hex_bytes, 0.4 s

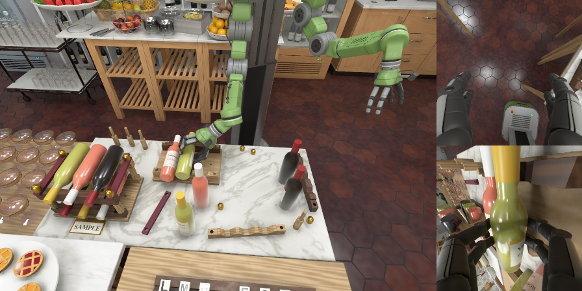R -129 718 629, -73 66 -20, 68 73 -5, 50, tips 19 -33 145, 18 33 146, -18 33 146, -18 -33 146. L 680 542 733, 19 92 -36, -87 -1 -49, 126, tips 18 74 147, 18 -74 147, -18 -74 147, -18 74 147. Base. Camera 809, 0 73 69, 100 0 0

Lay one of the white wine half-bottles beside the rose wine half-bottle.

81F8918807EE7C3813B98800800800800800800800800800800800800800800800800800800000800800800800800800800800800800800800800800800
